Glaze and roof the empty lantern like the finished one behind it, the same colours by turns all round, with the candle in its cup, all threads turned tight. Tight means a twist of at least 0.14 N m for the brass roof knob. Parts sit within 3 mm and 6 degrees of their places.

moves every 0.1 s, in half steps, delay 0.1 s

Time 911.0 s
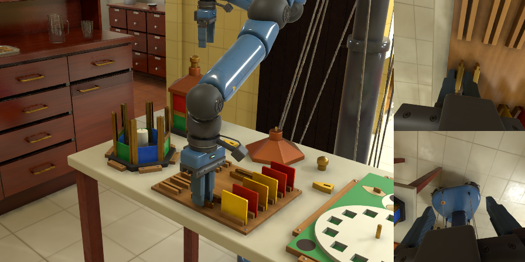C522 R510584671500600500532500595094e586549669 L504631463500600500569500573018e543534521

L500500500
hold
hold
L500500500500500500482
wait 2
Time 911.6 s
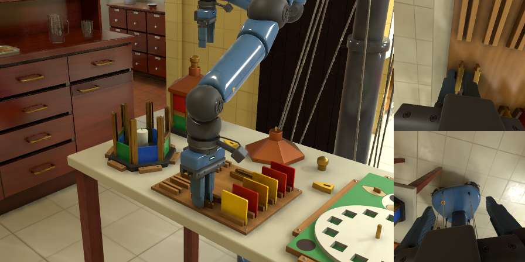C522 R510584671500600500532500595094e586549669 L504631463500600500569500573018e543534521

hold
hold
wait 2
L500498500
L500486500
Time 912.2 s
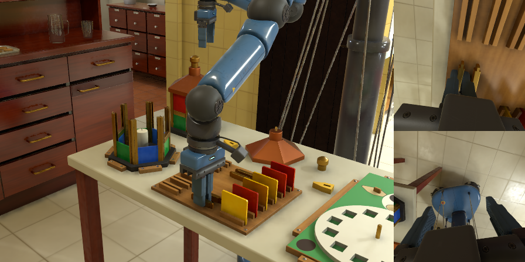C522 R510584671500600500532500595094e586549669 L504631463500600500569500573009e543534521

L500466500
L494442508
L481424523
L463424541
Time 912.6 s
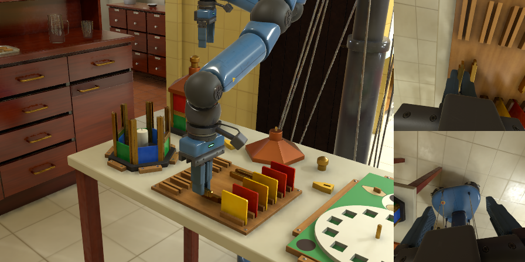C522 R510584671500600500532500595094e586549669 L502620465500600500569500573009e546539528

L446436556500500500500
L438450564
L434458568
L432460570
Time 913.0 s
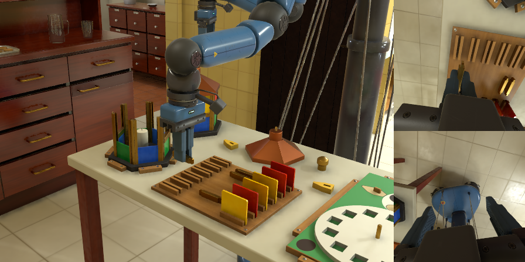C522 R510584671500600500532500595094e586549669 L489608479500600499568501573009e544542536

L432460568502498500500
L434460568
L434462570500498500500
L432466570
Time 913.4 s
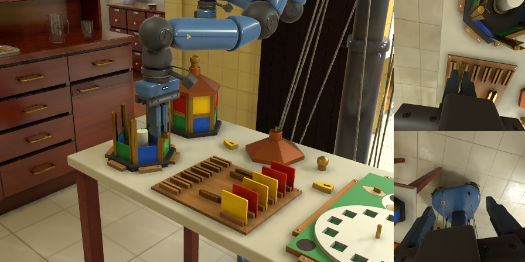C522 R510584671500600500532500595094e586549669 L474599494500600499567500574009e539541541

L430476572
L430486572
L432494568
L444498558502498502500
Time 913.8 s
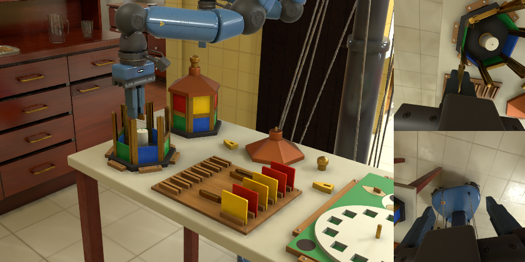C522 R510584671500600500532500595094e586549669 L459596510501600499567500574009e530538545

L461498543
L477500525
L490498510500500500500
hold
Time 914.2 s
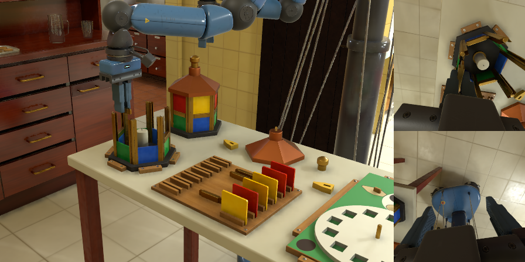C522 R510584671500600500532500595094e586549669 L453596516500600500567500575009e527537547

L502500498
hold
hold
L502508498
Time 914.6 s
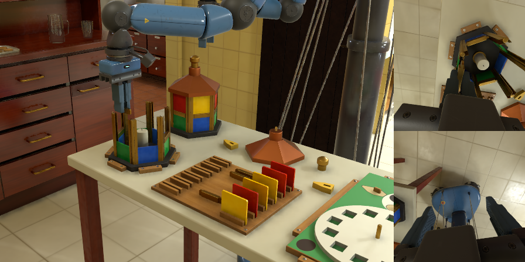C522 R510584671500600500532500595094e586549669 L453596516500600500567500575009e527537547

L502518498
L502520498
L500522498
L500538500
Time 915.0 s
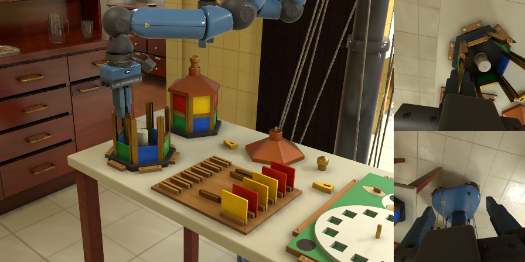C522 R510584671500600500532500595094e586549669 L453600516500600500567500575009e527537547

L502562500
L502572498
L502570498
L502552498
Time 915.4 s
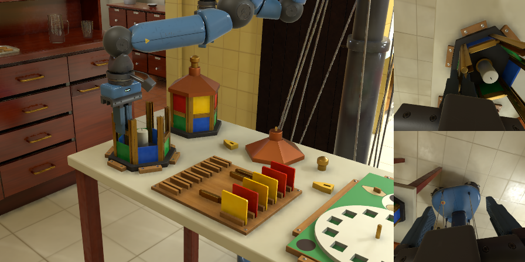C522 R510584671500600500532500595094e586549669 L453613516500600500567500575009e525536546

L504532500
L502514500
hold
hold
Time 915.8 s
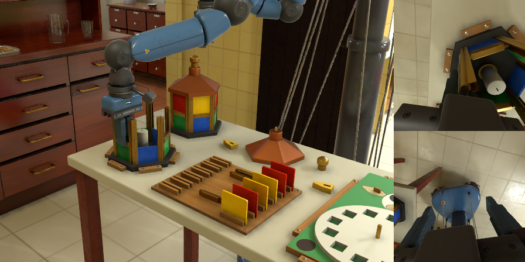C522 R510584671500600500532500595094e586549669 L453619516500600500567500575009e523534545

L502502498500500500515
hold
hold
hold
hold
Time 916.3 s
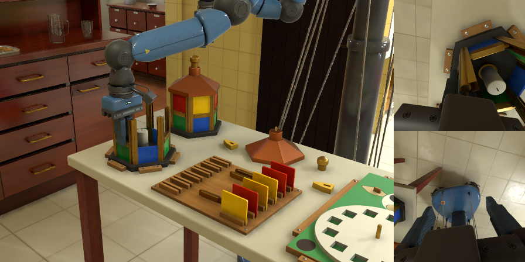C522 R510584671500600500532500595094e586549669 L453619516500600500567500575016e523534545

hold
L500494500
L500476502
L500454502
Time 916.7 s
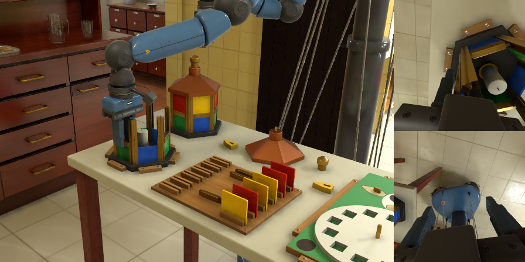C522 R510584671500600500531500595094e586549669 L453618515500600500567500575024e524535545

L500426500
L502408498
L504404496
L510412492
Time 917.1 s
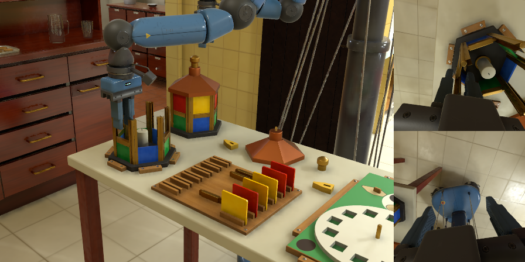C522 R510584671500600500532500595094e586549669 L453601515499600500567501575024e527537547

L533444475
L553482456
L566514442500498498500
L572534438
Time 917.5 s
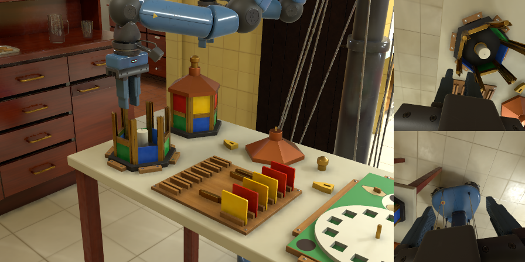C522 R510584671500600500532500595094e586549669 L462592509500600500567500575024e534540545

L572544438500498500500
L570548440500498500500
L570550442500498500500
L570550444498496500500
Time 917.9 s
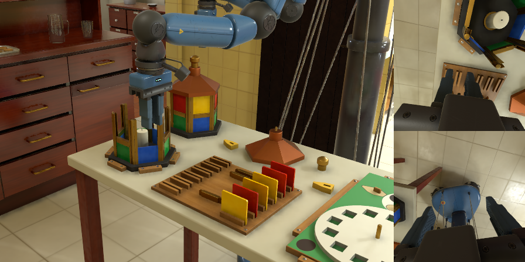C522 R510584671500600500532500595094e586549669 L477602495500600500565500576024e542543542

L570550444
L568550442500498500500
L570552442500498500500
L568550442
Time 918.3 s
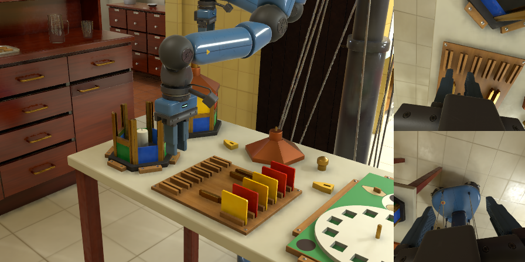C522 R510584671500600500532500595094e586549669 L492613482499600500564500577024e548544539

L566548446
L559544450498498498500
L545534461
L531520473
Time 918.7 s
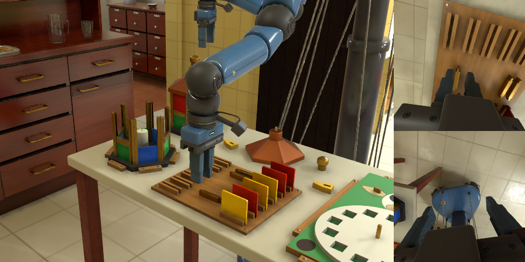C522 R510584671500600500532500595094e586549669 L506624471500600500563500578024e550542533

L516510486
L504502496500500500500
hold
hold
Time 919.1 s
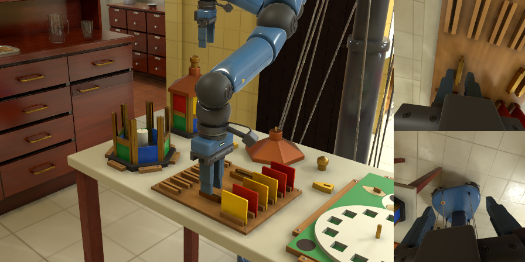C522 R510584671500600500532500595094e586549669 L509626468500600500563500578024e550542532

L500512500
L500524500
L500526500
L500520502
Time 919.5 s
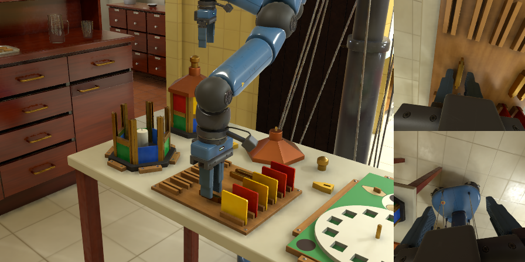C522 R510584671500600500532500595094e586549669 L509630468500600500563500578024e549541530

L500512502
hold
hold
hold
L500498500500500502476
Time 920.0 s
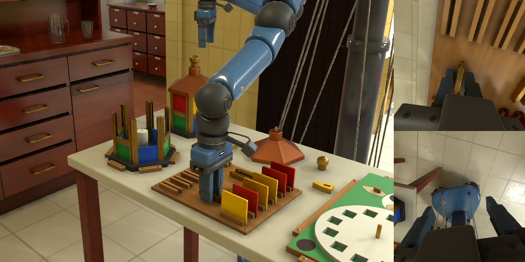C522 R510584671500600500532500595094e586549669 L509631469500600500563500578024e549541530

hold
L500500500500500500500
hold
hold
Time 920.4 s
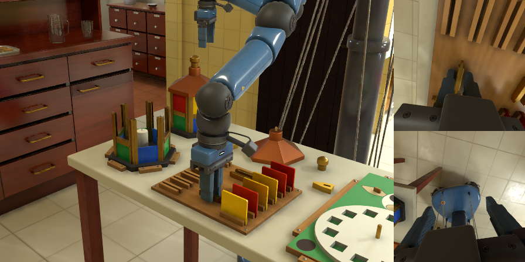C522 R510584671500600500532500595094e586549669 L509631469500600500563500578009e549541530

hold
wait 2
L500494500
L500472500
L498448504
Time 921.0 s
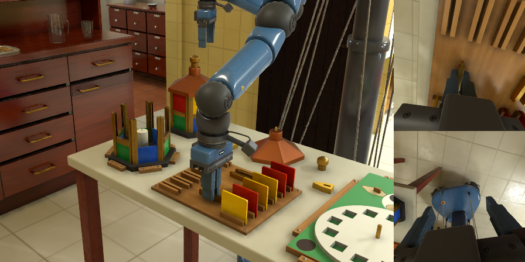C522 R510584671500600500532500595094e586549669 L508629468500600500563500578009e550541531

L487428522500496500500
L473416543500490500500
L460424565500482500500
L450440577502476500500
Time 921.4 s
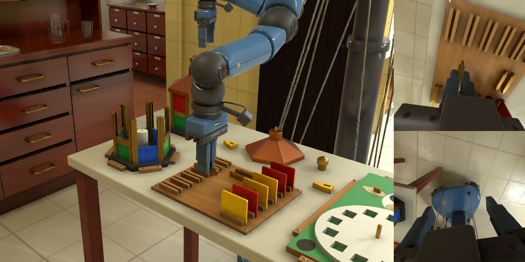C522 R510584671500600500532500595094e586549669 L503612477499600499557501582009e552545540

L444450584502470500500
L442454586502466500500
L444454584502464500500
L444456584502462500500
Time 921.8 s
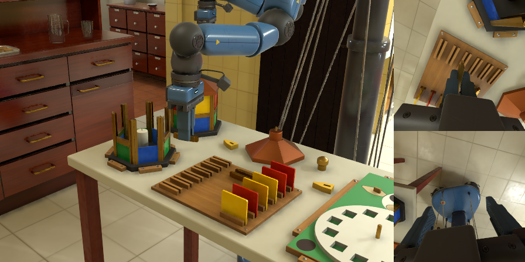C522 R510584671500600500532500595094e586549669 L491602495500600499535501594009e552547548

L444464582502462500500
L446472580502462500500
L444482582500460502500
L444492584500460500500
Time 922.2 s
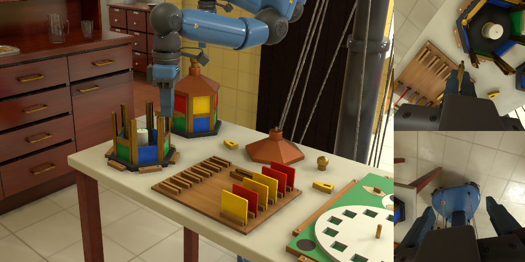C522 R510584671500600500532500595094e586549669 L479595513500600499506501600009e548547552

L442496586502462500500
L439498590502464502500
L441500588502468502500
L444500584502472500500
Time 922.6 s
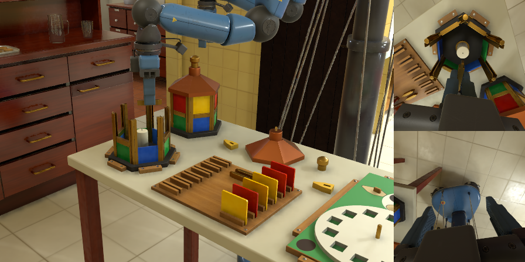C522 R510584671500600500532500595094e586549669 L466595533500600500479500598009e542546556

L456502567500480500500
L471504543500488502500
L485504522
hold
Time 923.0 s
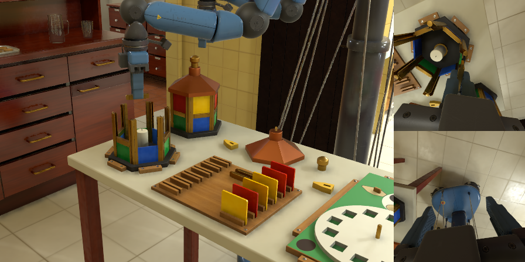C522 R510584671500600500532500595094e586549669 L459596543499600499469500595009e537544559

hold
hold
L500508500500500498500
L500516500
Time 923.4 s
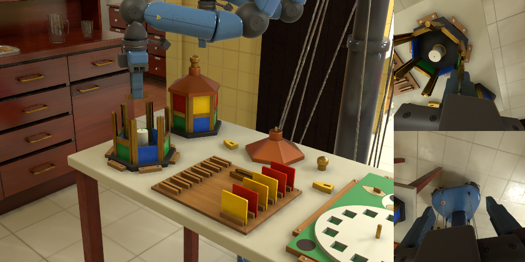C522 R510584671500600500532500595094e586549669 L459596543500600500469500595009e537544559

L500520500
L500522500
L500540500
L500558500
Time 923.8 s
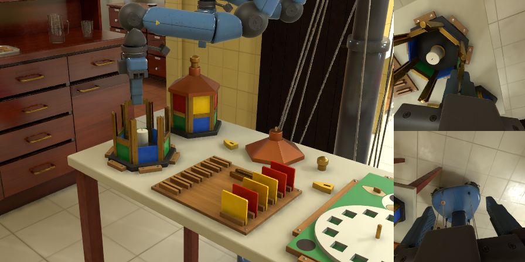C522 R510584671500600500532500595094e586549669 L459603543500600500469500595009e537544559

L502568500
L502568500
L500552500
L502532500
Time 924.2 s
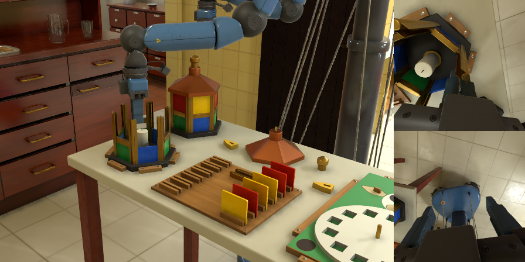C522 R510584671500600500532500595094e586549669 L459617543500600500469500595009e536543559

L502514500
hold
hold
L500500500500500500515
hold
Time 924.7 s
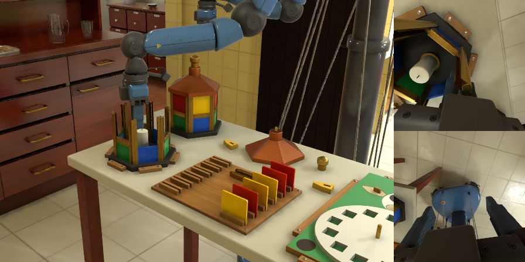C522 R510584671500600500532500595094e586549669 L459619543500600500469500595009e536543559

hold
hold
hold
hold
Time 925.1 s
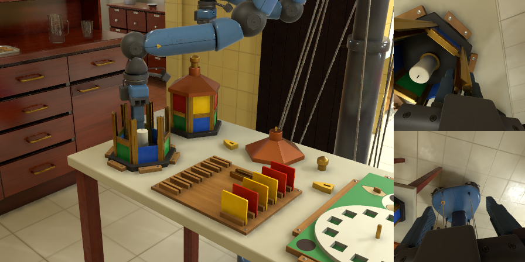C522 R510584671500600500532500595094e586549669 L459619543500600500469500595024e536543559

L500486500
L500464500
L502436500
L502412500
